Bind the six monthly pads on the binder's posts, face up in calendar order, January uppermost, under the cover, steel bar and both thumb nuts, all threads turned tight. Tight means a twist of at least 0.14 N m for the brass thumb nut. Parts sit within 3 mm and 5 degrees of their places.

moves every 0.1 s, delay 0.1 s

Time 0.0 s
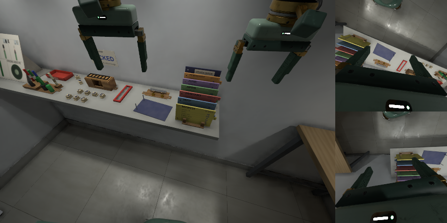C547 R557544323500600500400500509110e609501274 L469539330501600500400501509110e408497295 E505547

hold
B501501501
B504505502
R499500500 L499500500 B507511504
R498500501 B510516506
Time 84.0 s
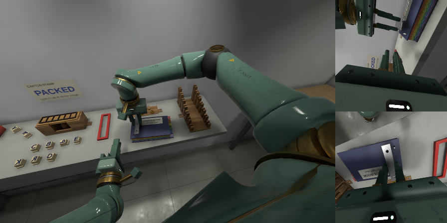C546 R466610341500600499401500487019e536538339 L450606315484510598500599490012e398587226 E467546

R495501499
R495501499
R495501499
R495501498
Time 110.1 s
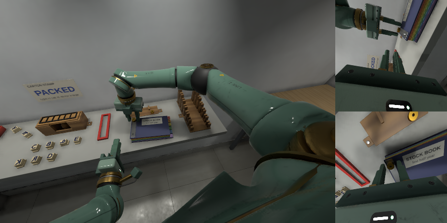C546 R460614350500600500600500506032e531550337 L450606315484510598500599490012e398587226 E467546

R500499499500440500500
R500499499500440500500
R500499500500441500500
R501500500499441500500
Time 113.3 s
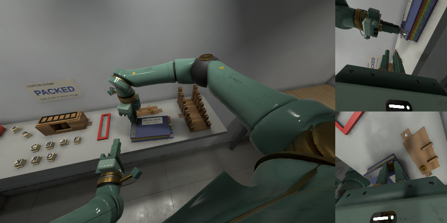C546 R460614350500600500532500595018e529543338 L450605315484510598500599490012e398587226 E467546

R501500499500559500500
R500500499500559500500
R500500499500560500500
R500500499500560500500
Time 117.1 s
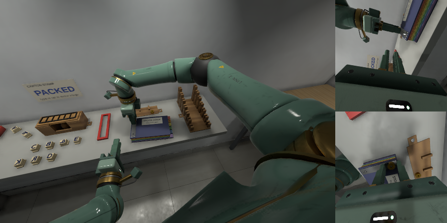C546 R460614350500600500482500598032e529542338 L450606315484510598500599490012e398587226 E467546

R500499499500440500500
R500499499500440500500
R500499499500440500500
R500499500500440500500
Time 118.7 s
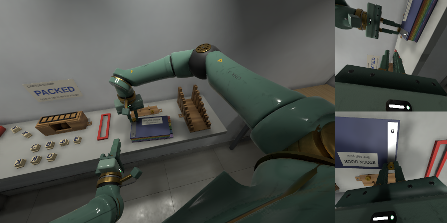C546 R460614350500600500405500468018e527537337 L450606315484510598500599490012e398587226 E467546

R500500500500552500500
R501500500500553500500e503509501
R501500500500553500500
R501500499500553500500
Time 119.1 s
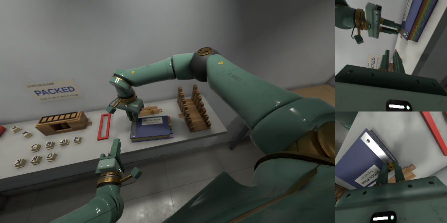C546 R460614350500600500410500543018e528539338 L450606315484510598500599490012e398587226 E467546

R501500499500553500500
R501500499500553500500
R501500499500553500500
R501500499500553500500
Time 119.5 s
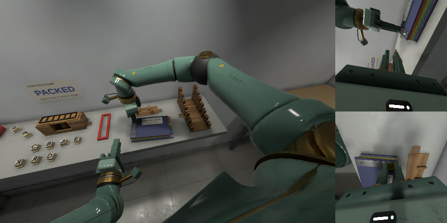C546 R460614350500600500468500595018e529542338 L450606315484510598500599490012e398587226 E467546

R501500499500552500500
R501500499500553500500
R501500499500553500500
R501500499500553500500
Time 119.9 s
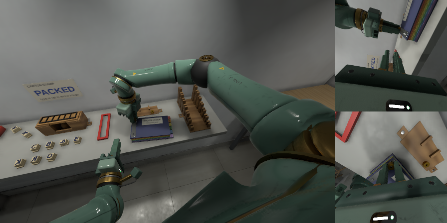C546 R460615350500600500545500589018e530544338 L450606315484510598500599490012e398587226 E467546

R500500498499553500500
R500500498499552500500
R500500499500547500500
R500500499500541500500
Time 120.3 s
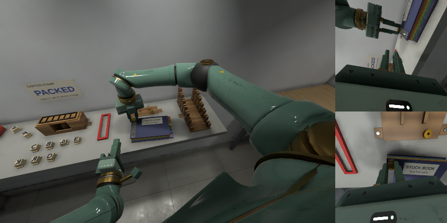C546 R460615350500600500595500532018e530547337 L450606315484510598500599490012e398587226 E467546

R500500499500532500500
R500500499499523500500
R500500499499513500500
hold
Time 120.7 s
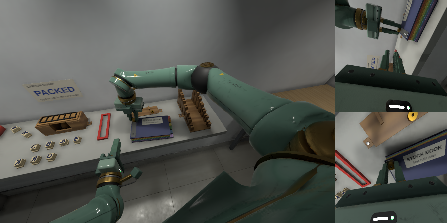C546 R460615351500600500599500490018e530549337 L450606315484510598500599490012e398587226 E467546

hold
R500500499500512500500
R500500499500522500500
R500500499500516500500
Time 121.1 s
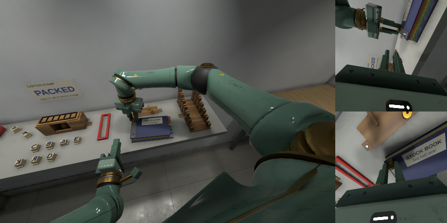C546 R460615350500600500597500477018e530550337 L450606315484510598500599490012e398587226 E467546

R500500499500506500500
hold
hold
R500500499500508500500e500506499
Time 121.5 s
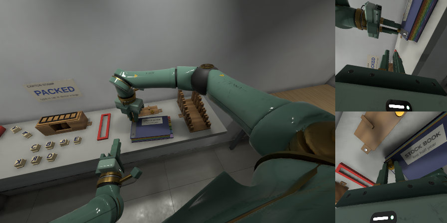C546 R460615350500600500595500468018e531550337 L450606315484510598500599490012e398587226 E467546

R500500499500514500500
R500500499500511500500
hold
hold
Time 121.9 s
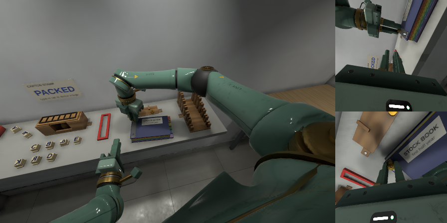C546 R460615350500600500590500456018e531552337 L450606315484510598500599490012e398587226 E467546

R500500499500501500514
hold
R500499499
hold
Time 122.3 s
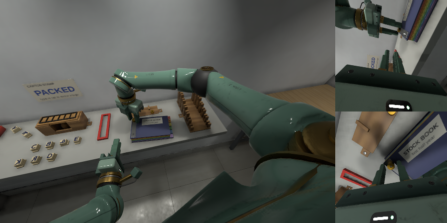C546 R460615350500600500589500455032e531552337 L450606315484510598500599490012e398587226 E467546

R500499500
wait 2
R500497500500495500500
R500494500500488500500
R500492500500472500500
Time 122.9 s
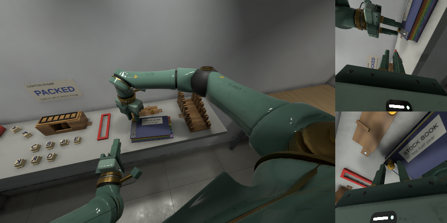C546 R460614350500600500591500458032e531552337 L450606315484510598500599490012e398587226 E467546

R501490500500456500500
R502489501500448500500
R503489503500448500500
R508491509500448500500
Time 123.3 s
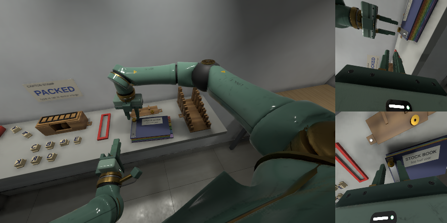C546 R461610351500600500599500514032e531547338 L450606315484510598500599490012e398587226 E467546

R513493515500447500500
R516496519500447500500
R517498520500447500500
R518500520500447500500
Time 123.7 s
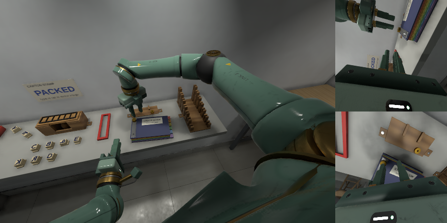C546 R465608356500600500560500580032e534541339 L450606315484510598500599490012e398587226 E467546

R518501520500447500500
R517504519499447500500
R514505517499448500500
R512506514500447500500
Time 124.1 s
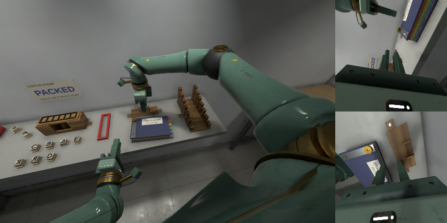C546 R473608365500600500485500599032e539538340 L450606315484510598500599490012e398587226 E467546

R510508511501447500500
R508510508500448500500
R507511507500447500500
R505511506500447500500
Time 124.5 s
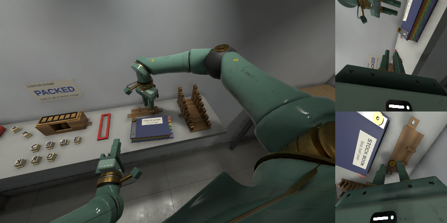C546 R477612370500600500419500559032e540538340 L450606315484510598500599490012e398587226 E467546

R505510505500450500500
R504507504500461500500
R503505503500474500500
R501503501500487500500
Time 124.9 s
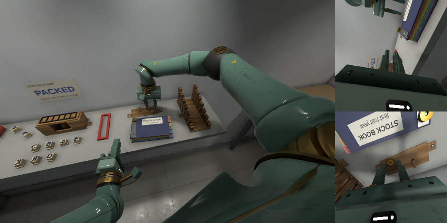C546 R479616373500600500400500492032e540539340 L450606315484510598500599490012e398587226 E467546

R500500500500496500500
hold
R500499499500500500500
hold
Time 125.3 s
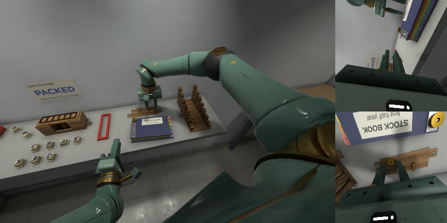C546 R480617373500600500402500480032e540540340 L450606315484510598500599490012e398587226 E467546

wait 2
R501504500
R501509500
R501510499
R500509499
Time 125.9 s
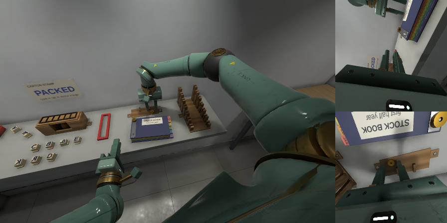C546 R480619373500600500402500480032e539541340 L450606315484510598500599490012e398587226 E467546

R500508499
R500507499
hold
hold
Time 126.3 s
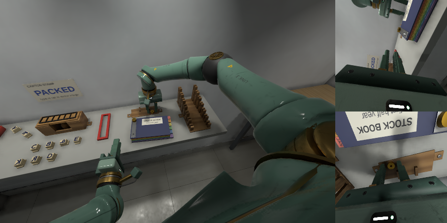C546 R480623373500600500402500480032e539543340 L450606315484510598500599490012e398587226 E467546

hold
R500500500500500500468
hold
hold
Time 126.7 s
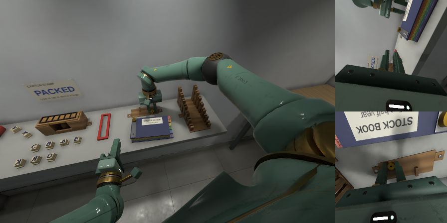C546 R480623373500600500402500480019e538543340 L450606315484510598500599490012e398587226 E467546

hold
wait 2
R501493500
R500487499
R498480494500499500500
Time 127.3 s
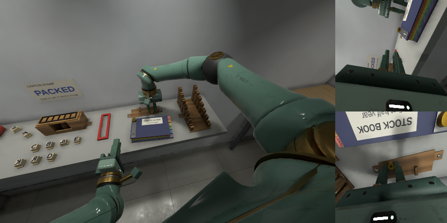C546 R480622373500600500402500480019e539543340 L450606315484510598500599490012e398587226 E467546

R496475487500498500500
R491471475500496500500
R486473463499494500500
R483481456499493500500
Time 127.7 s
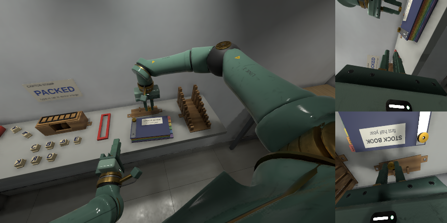C546 R477611365500600500403500476019e541536340 L450606315484510598500599490012e398587226 E467546

R482490452499493500500
R481496451500493500500
R482499453500493500500
R484502459499494500500e488506498
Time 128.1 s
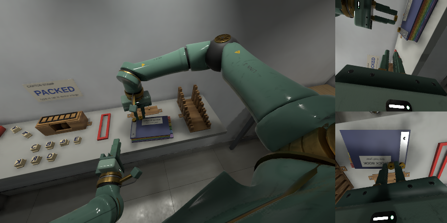C546 R469607345500600500406500465019e538532340 L450606315484510598500599490012e398587226 E467546

R487504467499495501500e488507498
R491504476500496501500
R494503484500497500500
R497502490
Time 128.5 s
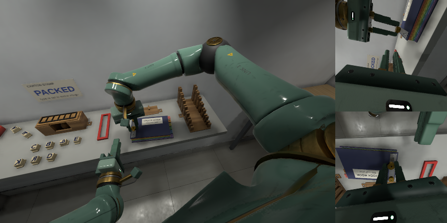C546 R463609332500600500409500459019e533533339 L450605315484510598500599490012e398587226 E467546

hold
hold
hold
hold
hold
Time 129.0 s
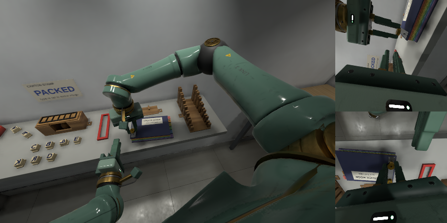C546 R463609331500600500409500458019e532534338 L450606315484510598500599490012e398587226 E467546

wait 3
R500501500
R500503500
R500505499
R500505499
R500504499
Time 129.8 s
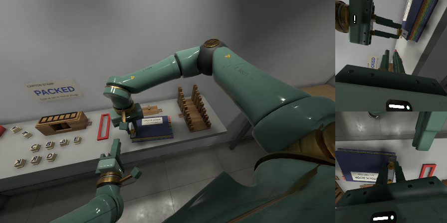C546 R463610331500600500409500458019e531534338 L450606315484510598500599490012e398587226 E467546

R500504500
R500504500
R500504499
R500505499
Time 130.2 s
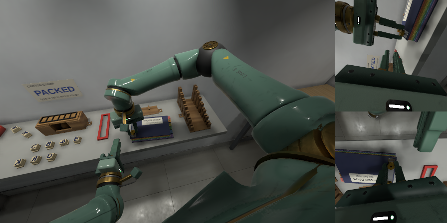C546 R463612331500600500409500458019e531536338 L450605315484510598500599490012e398587226 E467546

R500505500
R500499500
hold
hold
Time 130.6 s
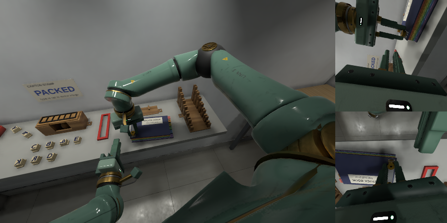C546 R463613331500600500409500458019e531536338 L450605315484510598500599490012e398587226 E467546

hold
hold
hold
R500500500500506500500
R500500500500515500500
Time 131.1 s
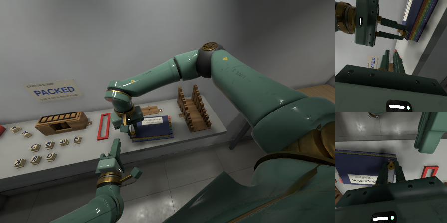C546 R463613330500600500409500459019e531536338 L450605315484510598500599490012e398587226 E467546

R500500500500532500500
R500500500500548500500
R501500500500555500500
R501500500500557500500
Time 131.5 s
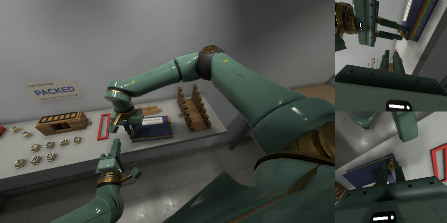C546 R463613331500600500401500513019e531538338 L450605315484510598500599490012e398587226 E467546

R501500500500557500500
R500500500500557500500
R500500500500557500500
R500500500500557500500
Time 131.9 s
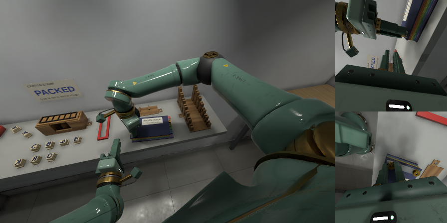C546 R463613331500600500445500584019e533542339 L450605315484510598500599490012e398587226 E467546

R501500500499557500500e503515499
R501500499499557500500
R501500499500557500500
R500500499500557500500
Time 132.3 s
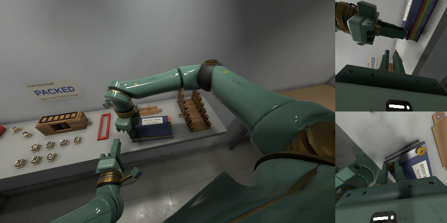C546 R463614331500600500527500596019e534548338 L450606315484510598500599490012e398587226 E467546

R500500499499557500500
R500500499499556500500
R500500499499556500500
R500500499500557500500
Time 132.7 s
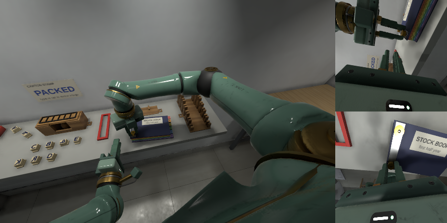C546 R463614331500600500590500543019e534553337 L450606315484510598500599490012e398587226 E467546

R500500499500557500500e501518495
R500500499499557500500
R500500499499557500500e500509498
R500500499500557500500e500500500
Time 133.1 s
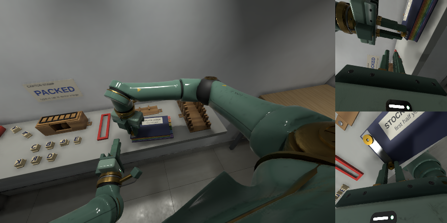C546 R463614331500600500591500460019e535560336 L450606315484510598500599490012e398587226 E467546

R500500499500557500500e500499500
R500500499499556500500e500502499
R500500499499557500500
R500500499499553500500
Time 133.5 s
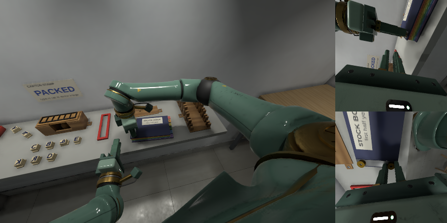C546 R463614331500600500530500405019e535561335 L450606315484510598500599490012e398587226 E467546

R500500499499533500500
R500500499500512500500
hold
hold
